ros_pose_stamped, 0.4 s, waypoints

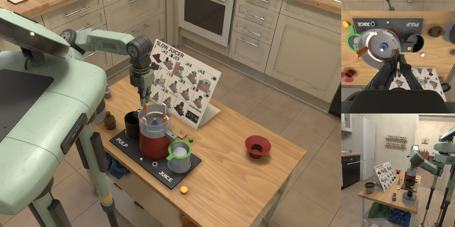R 438 -197 267, 0 0 -100, 46 89 0, 4. Base. Camera -441 -549 1100, 69 19 -70, 26 -97 -1
pose: {position: {x: 0.4378, y: -0.1971, z: 0.2669}, orientation: {x: 0.236, y: 0.972, z: -0.001, w: 0.001}}
gripper: {position: 0.0042}
base: {forward: 0.0000, left: 0.0000, turn_left: 0.000}

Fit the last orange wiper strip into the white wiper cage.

pose: {position: {x: 0.4368, y: -0.1968, z: 0.2436}, orientation: {x: 0.236, y: 0.972, z: -0.001, w: 0.001}}
gripper: {position: 0.0000}
base: {forward: 0.0001, left: 0.0000, turn_left: 0.000}
